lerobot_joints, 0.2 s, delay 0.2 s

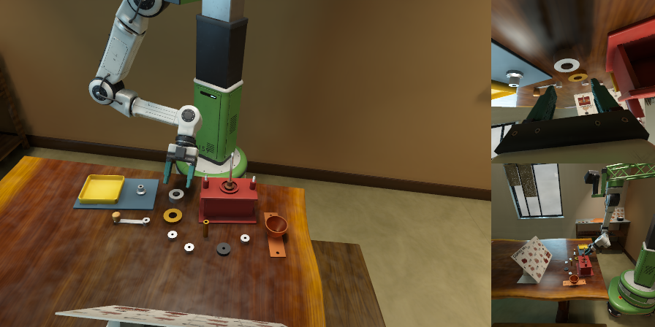R joints -116 -34 9 118 -40 -83 91, 503 229 75, 65 26 -71, -37 93 0, 66. Torso joints 545. Base. Camera 1128 752 800, -72 -33 -61, -49 87 11
{"j1.pos": -115.7, "j2.pos": -34.0, "j3.pos": 8.8, "j4.pos": 118.2, "j5.pos": -40.0, "j6.pos": -83.3, "j7.pos": 91.2, "grip.pos": 71, "t1.pos": 545.4, "forward.pos": 0.0, "left.pos": 0.0, "turn_left.pos": 0.0}

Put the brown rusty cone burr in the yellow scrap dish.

{"j1.pos": -119.8, "j2.pos": -27.8, "j3.pos": 9.4, "j4.pos": 127.2, "j5.pos": -39.9, "j6.pos": -92.2, "j7.pos": 78.3, "grip.pos": 44, "t1.pos": 545.5, "forward.pos": 0.0, "left.pos": 0.0, "turn_left.pos": 0.0}
